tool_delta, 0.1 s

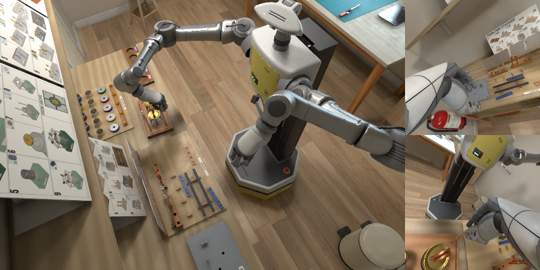R -304 1027 791, 0 100 0, 99 0 -15, 7, tips 17 40 135, 26 63 135, 7 63 136, -11 43 71. L 75 807 395, 0 100 0, 77 0 64, 35, tips 14 -25 134, 26 -77 136, 7 -77 135, -11 -43 71. Base. Camera 2061, -7 85 52, 100 8 0

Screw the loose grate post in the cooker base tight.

R501500501500500504493t501503500i500497500m500499500r499500500 L500500500500500500499t499500500i500501500r500500500 B500500500
